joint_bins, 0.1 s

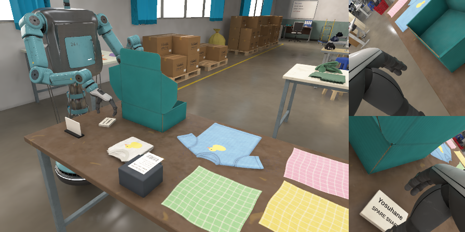R joints 27 15 -19 84 25 -65 -6, 546 -187 867, 0 0 -100, 93 38 0, 79, tips 15 0 124, 21 94 126, 4 94 125. L joints 25 20 -16 118 14 -96 23, 481 216 996, 0 0 -100, -100 0 0, 96, tips 15 12 123, 21 -106 124, 4 -106 125. Torso joints 391. Base. Camera 1500 -963 1395, -50 76 -42, 83 56 3

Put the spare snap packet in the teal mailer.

128 127 127 124 128 132 127 212 128 128 128 128 128 128 128 128 128 128 128 128 128 128 128 128 255 128 128 128 128 128 128 128 128 128 128 128 128 128
